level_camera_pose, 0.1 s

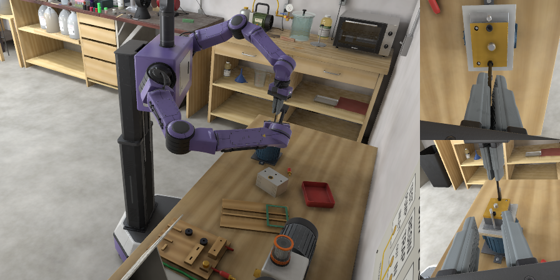R 297 667 1205, 13 31 94, 99 0 -14, 29. L 342 699 1392, 0 100 1, -77 0 64, 8. Base. Camera 934, 3 53 85, 100 -6 0
R574667551513531594599500486029 L585675598500600501423500564008 B500500500

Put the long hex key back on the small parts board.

L585675598500600501419500559000
